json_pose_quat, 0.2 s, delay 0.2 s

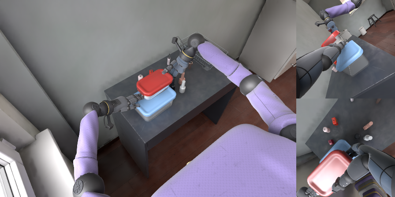R 636 -231 201, 1 92 -39, 15 -39 -91, 83, tips 17 -11 104, 26 92 107, 7 92 107. L 634 -7 116, 3 -33 -94, -4 94 -33, 23, tips 51 -88 63, 26 -127 87, 7 -127 87. Camera 174 207 906, 47 -34 -81, -60 -80 -2
{"right": {"position": [0.636, -0.231, 0.201], "rotation": [0.550, -0.832, -0.059, -0.044], "gripper": 0.083, "thumb": [0.017, -0.011, 0.104], "index": [0.026, 0.092, 0.107], "middle": [0.007, 0.092, 0.107]}, "left": {"position": [0.634, -0.007, 0.116], "rotation": [0.011, -0.023, 0.985, -0.169], "gripper": 0.023, "thumb": [0.051, -0.088, 0.063], "index": [0.026, -0.127, 0.087], "middle": [0.007, -0.127, 0.087]}}

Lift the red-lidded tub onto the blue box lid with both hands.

{"right": {"position": [0.634, -0.218, 0.205], "rotation": [0.567, -0.820, -0.068, -0.041], "gripper": 0.068, "index": [0.026, 0.076, 0.109], "middle": [0.007, 0.076, 0.109]}, "left": {"position": [0.631, -0.016, 0.117], "rotation": [0.009, -0.021, 0.988, -0.153], "gripper": 0.026, "thumb": [0.052, -0.088, 0.064], "index": [0.026, -0.130, 0.085], "middle": [0.007, -0.130, 0.085]}}
